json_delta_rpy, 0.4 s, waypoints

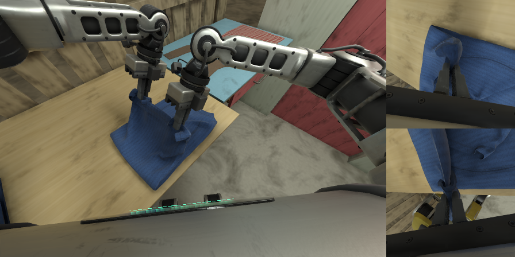R 328 13 948, -30 36 -88, 57 -67 -47, 7. L 464 133 948, -25 40 -88, 60 -65 -47, 7. Base. Head -6 57. Camera 110 -8 1262, 54 -5 -84, -10 -99 0

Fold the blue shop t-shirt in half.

{"right": {"position": {"x": -0.7, "y": 5.2, "z": -0.2}, "rotation": {"roll": 0.0, "pitch": 0.0, "yaw": 0.5}, "grip": 0.05}, "left": {"position": {"x": -1.9, "y": 5.8, "z": 0.6}, "rotation": {"roll": 0.0, "pitch": 0.0, "yaw": 0.7}, "grip": 0.05}, "base": {"forward": -0.2, "left": 0.4, "turn_left": 0.0}, "head": {"pan": 0.0, "tilt": -0.1}}
